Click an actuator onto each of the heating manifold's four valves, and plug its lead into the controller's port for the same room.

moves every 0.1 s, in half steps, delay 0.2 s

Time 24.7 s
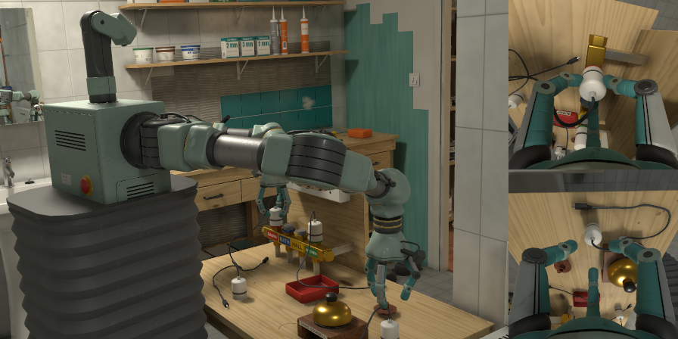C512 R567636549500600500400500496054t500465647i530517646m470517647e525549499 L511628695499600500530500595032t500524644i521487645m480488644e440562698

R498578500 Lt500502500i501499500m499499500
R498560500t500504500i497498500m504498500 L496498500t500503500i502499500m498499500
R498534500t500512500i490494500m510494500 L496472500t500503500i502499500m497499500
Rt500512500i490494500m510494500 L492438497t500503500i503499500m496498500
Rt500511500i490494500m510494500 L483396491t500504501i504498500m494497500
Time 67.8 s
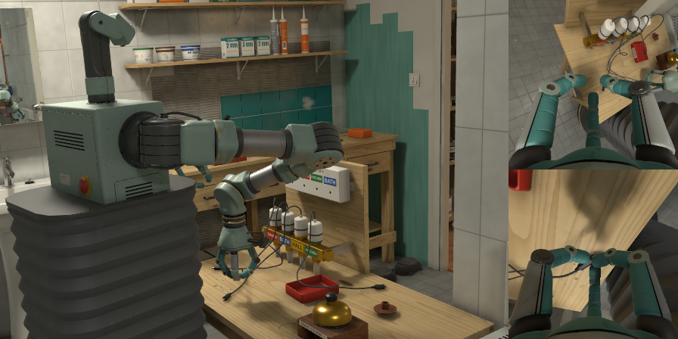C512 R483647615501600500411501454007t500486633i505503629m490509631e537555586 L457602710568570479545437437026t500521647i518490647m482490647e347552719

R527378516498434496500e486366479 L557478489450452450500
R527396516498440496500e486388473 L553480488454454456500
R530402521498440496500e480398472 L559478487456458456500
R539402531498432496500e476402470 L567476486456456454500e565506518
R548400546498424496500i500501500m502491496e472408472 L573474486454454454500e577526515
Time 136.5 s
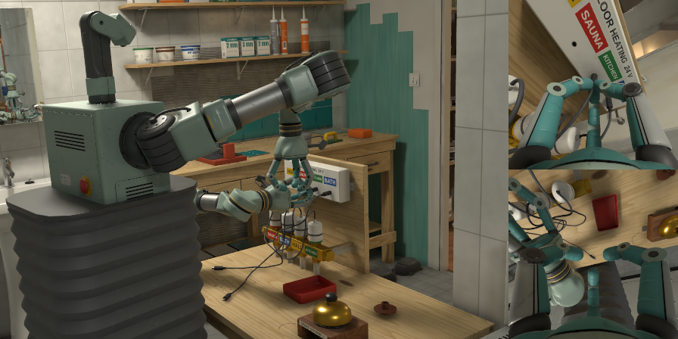C512 R522595631500600500476500403033t500476632i521512632m479512633e537517565 L535607672582503557502400502002t500509644i509496644m493497643e430605680

Lt500503501i504497501m496497501
hold
L490496497i500501500
L471494484
L448484470e480516502
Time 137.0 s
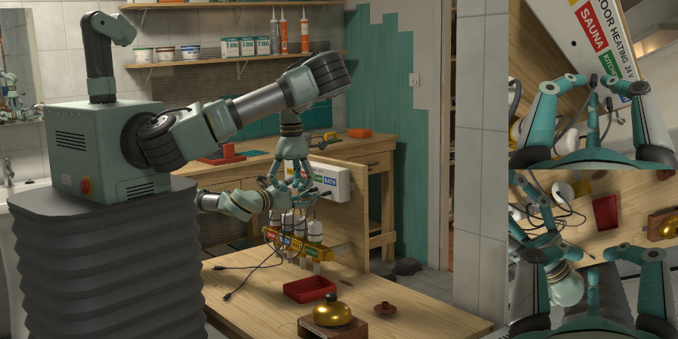C512 R522595631500600500476500403033t500476632i521512632m479512633e537517565 L535607672582503557502400502026t500521647i518489647m482490647e430605680

Re498496506 L435444466
R492498501500498500500 L429406480500502500500
R467502511500488500500 L426396526500504498500
R436508525500476500500 L419416577502506498500
R396516543500454500500 L415448621502508498500
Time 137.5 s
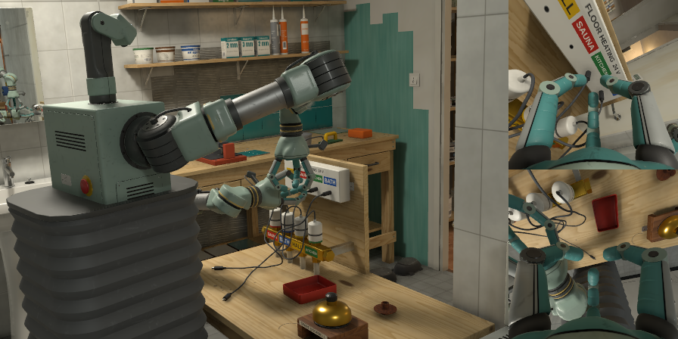C512 R522595631500600500476500403033t500476632i521512632m479512633e537516565 L526600667582503556503400502025t500521647i518490647m482490647e426607681

R369524557500436500500 L412468639502510498500e375434630
R356536564500420500500 L412480643500512498500e359422625
R356546568500410500500 L412484643500512498500e350412612
R364562569500404500500 L412484641500512498500e346410591
R372574571502400500500 L414484639502512498500e345410571
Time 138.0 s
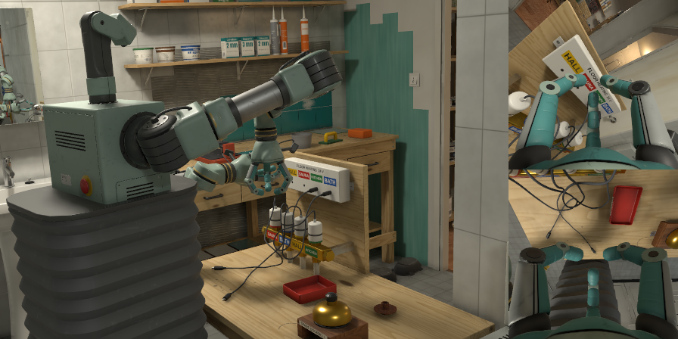C512 R503599640500600500509500400033t500476632i521512632m479512633e533516582 L510589689586502551502400501025t500521647i518490647m482490647e406598703

R385590573502398502500 L416484635502510498500e353414552
R397602574502400502500 L421486630502510498500
R411612575502402502500 L435488605
R424618574502408500500 L451492576500506500500
R434616569502420500500 L475492540
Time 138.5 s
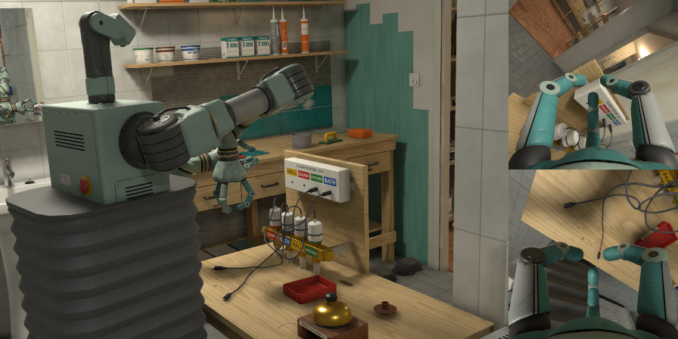C512 R477616656500600499572500431033t500476632i521512632m479512633e520526610 L492586718590500544500400500025t500521647i518490647m482490647e374580718

R445608560502432500500
R458586547502452500500
R471560532502468500500 L500496496
R485532517502484500500
hold
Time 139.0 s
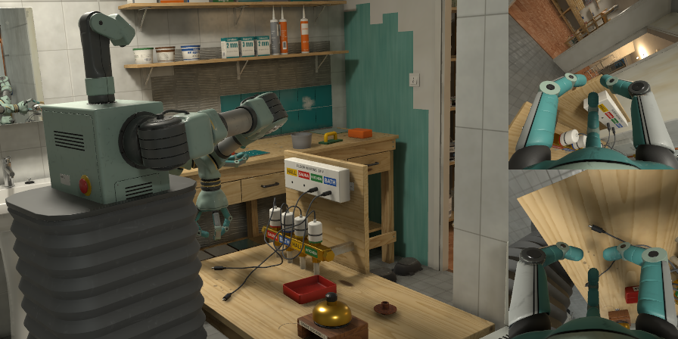C512 R463639670500600499598500480033t500476632i521512632m479512633e505543628 L486585729591500542500400500025t500521647i518490647m482490647e365575719

hold
hold
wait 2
L502496496
R502498494 L504496494
hold
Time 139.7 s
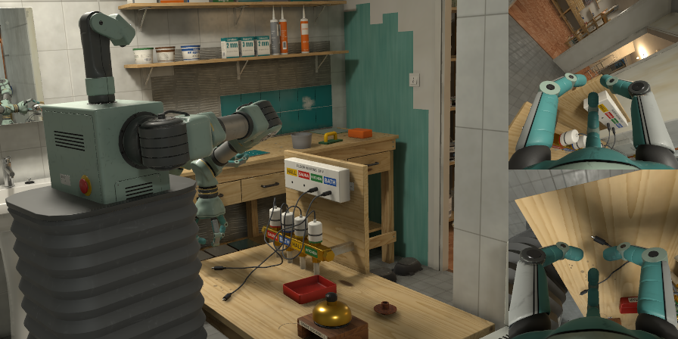C512 R461644673500600500599500488033t500476632i521512632m479512633e502547630 L486585729591500542500400500025t500521647i518490647m482490647e365575719

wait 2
R500496498
hold
R500498498
R500514498
R500538498500498500500
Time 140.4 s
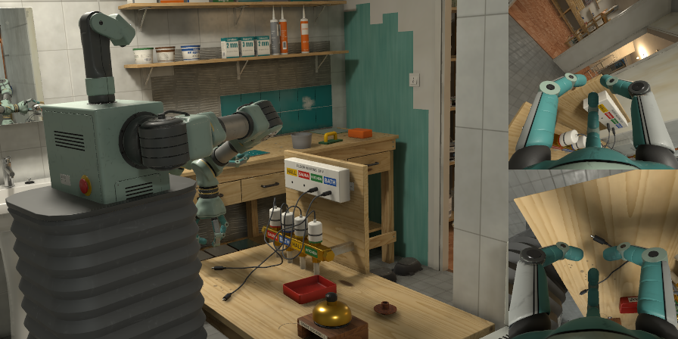C512 R461644673500600500599500487033t500476632i521512632m479512633e502547629 L486585729591500542500400500025t500521647i518490647m482490647e365575719

R502568498500496500500
R502588498500494500500e488584499
R504588498e488590497
R502576496e488578495
R502554496e490554495
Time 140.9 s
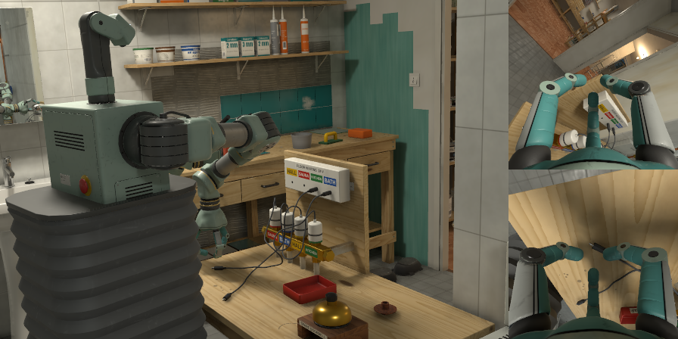C512 R461655673500600499599500490033t500476632i521512632m479512633e501554630 L486585729591500542500400500025t500521647i518490647m482490647e365575719

R498534496t500503500i498499500m502498500
R498516498t500506500i496498500m504497500
Ri496498500m504497500
R500500498t500504500i496498500m505498500
Rt500503500i496498500m504498500
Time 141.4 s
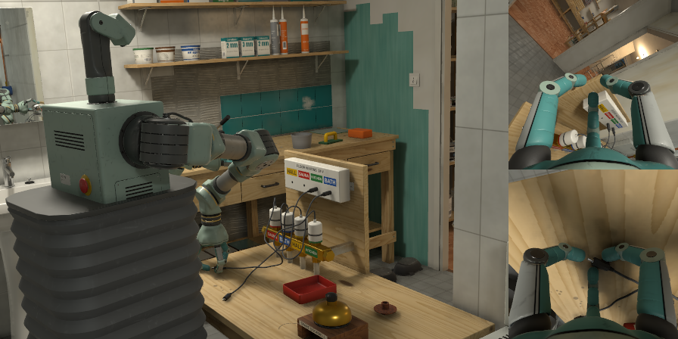C512 R462665673500600499600500490026t500480632i519511632m482510633e499566629 L486585728591500542500400500025t500521647i518490647m482490647e365575719

Rt500503500i496498500m504498500
Rt500503500i496498500m504498500
Rt500503500i496498500m504498500
Rt500499500i500499500m501500500
Rt500501499i498498498m503498498
Rt500503497i495497496m505497496
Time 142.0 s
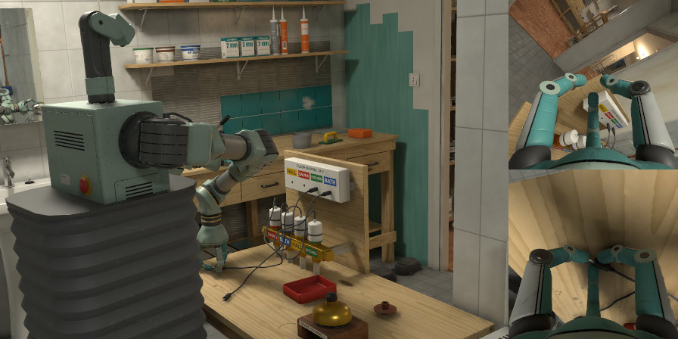C512 R462665673500600500600500490015t500485632i513508632m487507633e499566629 L486585728591500542500400500025t500521647i518490647m482490647e365575719

Rt500505497i493497496m506496496
Rm506497496
R500492498
R500486498i495497497
R500474498t500503499
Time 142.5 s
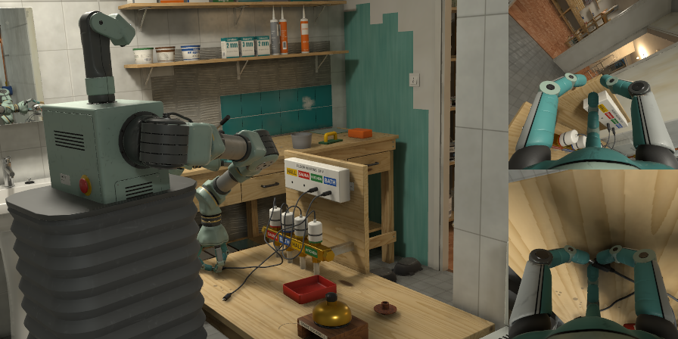C512 R462665673500600500600500490012t500485631i512507631m488507631e499566629 L486585729591500542500400500025t500521647i518490647m482490647e365575719

R500462496
R498434496500504500500
R500406496500512500500
R500374498500532498500
R500354496502556498500
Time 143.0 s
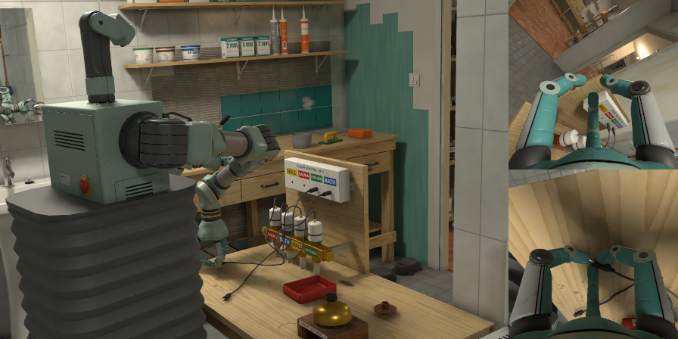C512 R462661673500600500600500490013t500485632i513507631m488507631e501562629 L486585729591500542500400500025t500521647i518490647m482490647e365575719

R498342496502578496500
R498338496502594496500
R498338496502604498500
R500340496502610498500
R508344495504614498500
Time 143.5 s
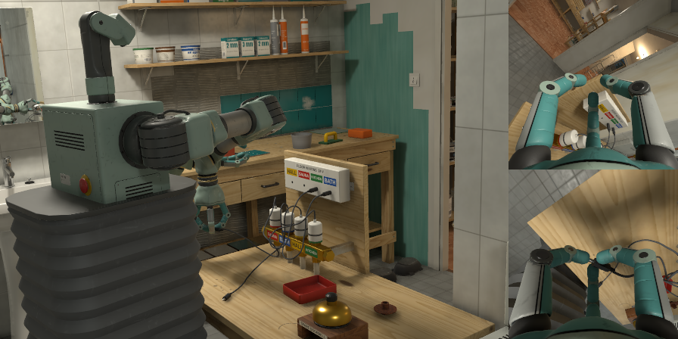C512 R462631673502600501588499452012t500485632i513507631m488507631e505541627 L486585728591500542500400500025t500521647i518490647m482490647e365575719

R520350496504616496500
R545364492504616496500
R571380490504616498500
R601412487506616499500
R624442482508616499500
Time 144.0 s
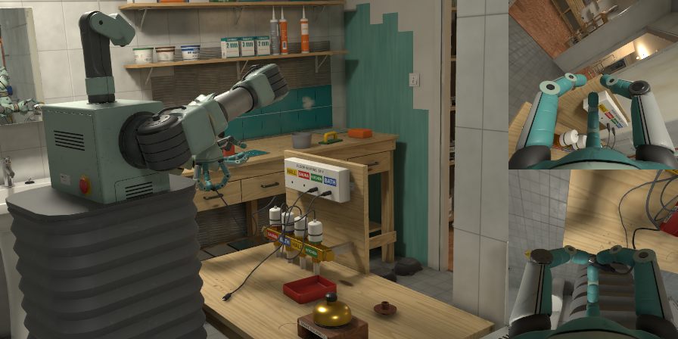C512 R465599673505600502525501403012t500485632i513507631m488507631e508522621 L486585729591500542500400500025t500521647i518490647m482490647e365575719

R640472482508614497500 L508494475500502498500
R650490481508614497500 L519492445498504498500
R656500481508610497500 L532486404496508496500
R656504479510606499500 L543482377495512494500
R650504479508592499500 L548480358493516491500
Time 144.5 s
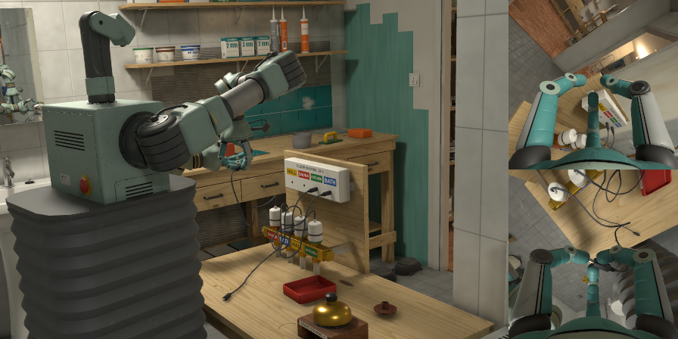C512 R490587670507600502445506417012t500485632i513507631m488507631e519516608 L488585726591500541499400500025t500521647i518490647m482490647e366576719

R638504480508578499500 L551480350491518491500e590544484
R610502485506558499500 L551480348491518491500e598544478
R579500489504540498500t500503498i494499497m505497497 L551480348491518491500e605546471
R545498492502522498500 L551482350491516491500e610550459
L549486354493514491500e611554449
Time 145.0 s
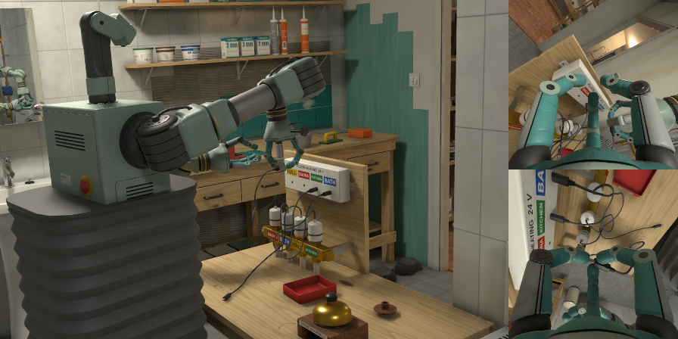C512 R520588667509600503406509468012t500486632i513507631m488507631e528520596 L497581698595497532495400506025t500521647i518490647m482490647e382584716

L545504371495510494500e597554444
R498498498 L539524395
L532538426
L526542450500502500500
L522534474
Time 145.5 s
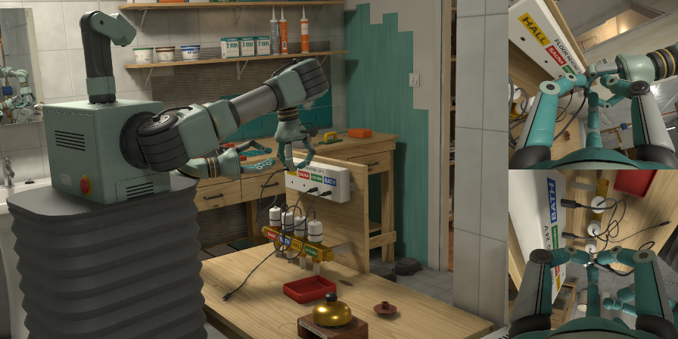C512 R526589666510599502403510478012t500486631i512508631m488506632e529521595 L507580671597493523490401512025t500521647i518490647m482490647e403595706

L519522490
L514508497
hold
hold
hold
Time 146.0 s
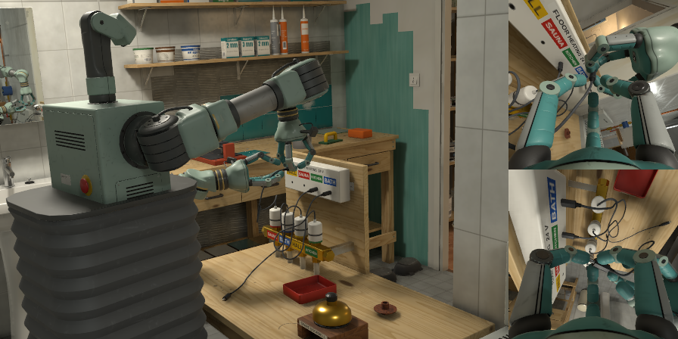C512 R526589666510599503403510478012t500486631i512508631m488506632e529521595 L513588663597493522490401512025t500521647i518490647m482490647e408600700

hold
Ri495497497m506498496
L496496500
R496498500 L496496502
hold
L496498500
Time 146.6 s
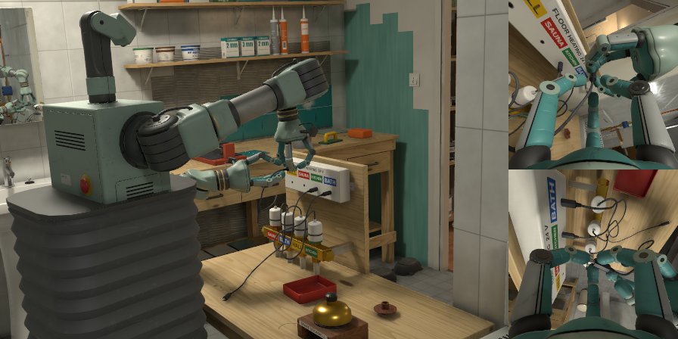C512 R526589666510599503403510477012t500486631i512507631m488507631e529521595 L513588663597493522490401512025t500521647i518490647m482490647e408600700

hold
hold
hold
L506496501500502496500t500497500i497501500m502501500
L514496503502506496500t500496498i496502498m504502498
L520496506502506494500t500490496i487507494m512507494
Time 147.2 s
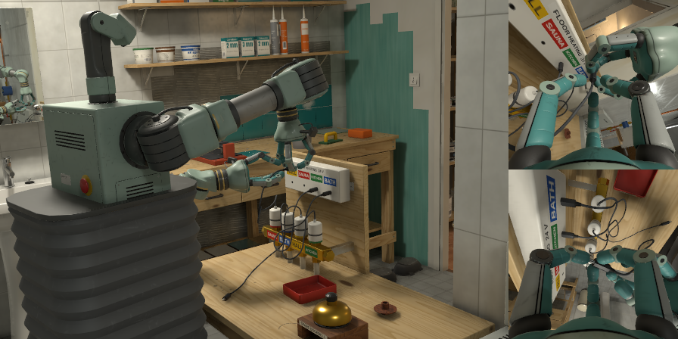C512 R526589666510599503403510478012t500486631i512507631m488507631e529521595 L513588663597493522490401512025t500521647i518490647m482490647e408600700

L518496506502506496500t500497499i496502498m503502499
L512496503500504496500t500492497i490506495m510506495
Lt500504502i505497503m496497503
Lt500498499i497502499m503502499
L498498498t500502503i506496504m494496504
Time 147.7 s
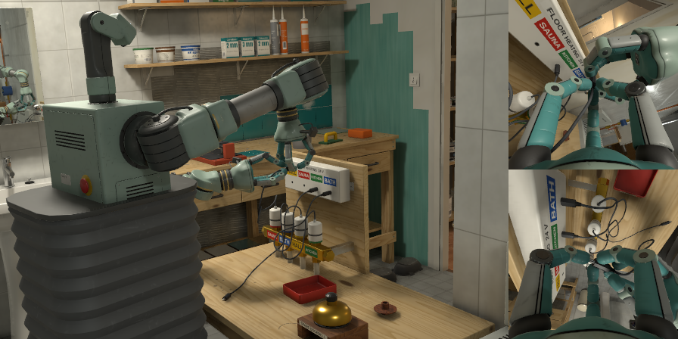C512 R526589666510599503403510477012t500486631i512507631m488507631e529521595 L517587664598490519488401511007t500512644i509495643m490494643e409598701

Lt500499502
Lt500499502m495497502
Lt500496500
Lt500495500
Lt500495500
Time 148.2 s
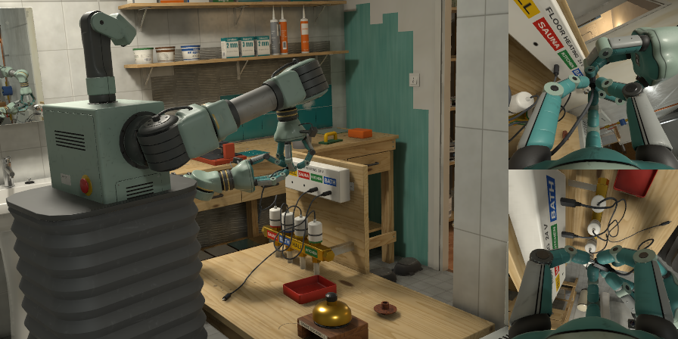C512 R526589666510599503403510477012t500486631i512507631m488507631e529521595 L517587664598490518487401511014t500512647i514492647m485492647e409598701

Lt500497500
Lt500496497i492504496m507504497
Li492505496
Lt500496498i492504497m507504497
Ri494497496m505498497 Lt500497499
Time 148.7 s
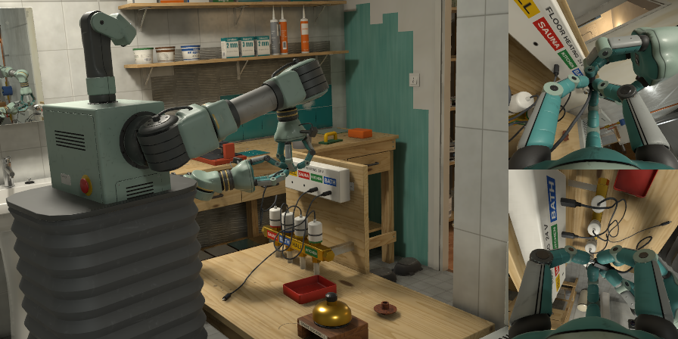C512 R526589666510599503403510477012t500486631i513507632m488507631e529521595 L517587664598490518487401511012t500507647i514492647m485491646e409598701

Lt500496499i495503498m505502498
Lt500495498i494503497m506503497
Lt500494497i492504496m507504496
Li491505495m508505496
Lt500493496i490506494m510505495
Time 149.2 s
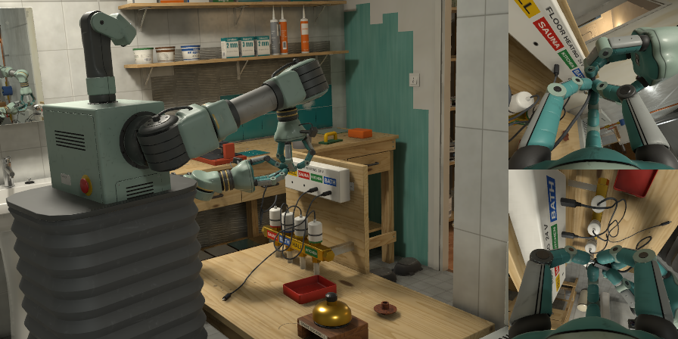C512 R526589666510599503403510477012t500486631i513507632m488507631e529521595 L517587664598490518487401512002t500505645i509495645m490494645e409598701

Lt500492496i489506494m511505495
Lt500491495i488507493m511506494
Lt500490495i487507492m513507493
Lt500490494i485508491m514507492
Lt500489493i484509490m515508491
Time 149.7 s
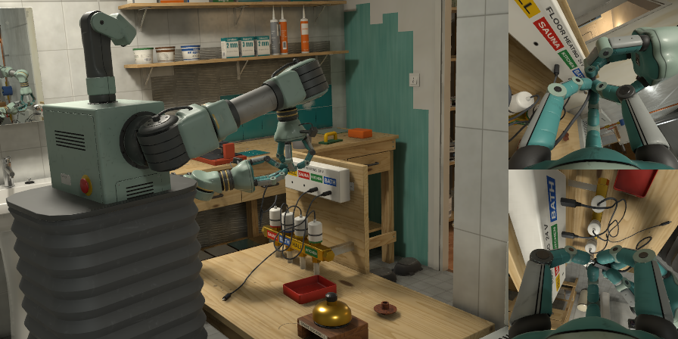C512 R526589666510599503403510477012t500486631i512507632m488507631e529521595 L517587664598490518487401512001t500504645i509495645m490495645e408599701

Li485509490
Lt500498497i492505494m508504495
Rt500502499i493498496 Lt500510500i503498499m498498499
Lt500516502i509495502m492495502
Lt500516502i510493502m491494502
